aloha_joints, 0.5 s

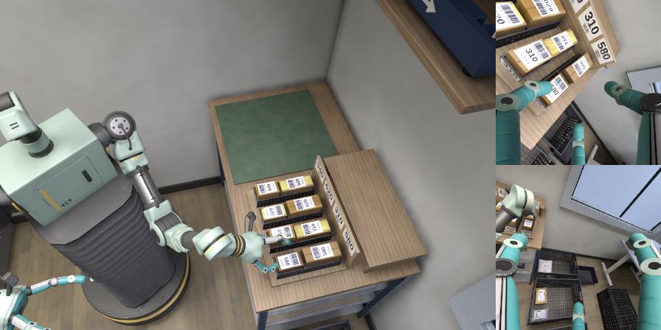R joints 73 56 -27 132 -128 88 -80, 484 -183 483, 73 59 -35, 61 -79 -5, 142, tips 0 -82 147, 71 41 147, -71 41 147. L joints 50 -13 10 89 86 115 -8, 644 335 228, 41 66 -64, 33 54 77, 81, tips 0 48 146, 42 -24 147, -42 -25 147. Torso joints 384. Base. Camera 883 -16 1317, -40 39 -83, 70 71 -1
[0.875, -0.223, 0.182, 1.547, 1.502, 2.004, -0.144, 0.57, 0.000, 0.048, 0.146, 0.042, -0.024, 0.147, -0.042, -0.025, 0.147, 1.278, 0.978, -0.467, 2.306, -2.231, 1.536, -1.404, 1.00, 0.000, -0.082, 0.147, 0.071, 0.041, 0.147, -0.071, 0.041, 0.147, 0.384, 0.000, 0.000, 0.000]

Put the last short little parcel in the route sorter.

[0.873, -0.222, 0.172, 1.549, 1.497, 2.016, -0.146, 0.57, 0.000, 0.048, 0.146, 0.042, -0.024, 0.147, -0.042, -0.024, 0.147, 1.276, 0.978, -0.466, 2.307, -2.231, 1.535, -1.403, 1.00, 0.000, -0.082, 0.147, 0.071, 0.041, 0.147, -0.071, 0.041, 0.147, 0.385, 0.000, 0.000, 0.000]
